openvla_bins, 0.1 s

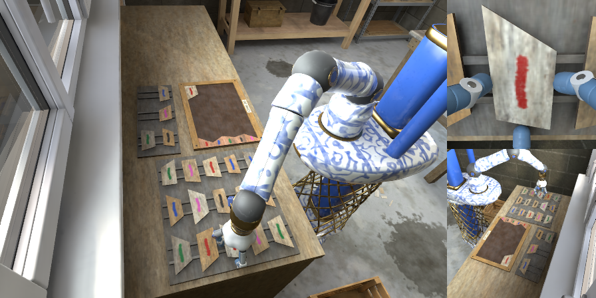R 32 288 770, -10 65 75, 95 28 -12, 62, tips 0 -38 147, 35 20 147, -34 20 146. Base. Camera 781, 10 -65 -76

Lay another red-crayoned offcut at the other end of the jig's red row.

128 127 127 128 128 128 83 128 128 128 128 128 128 128 128 128 128 128 128
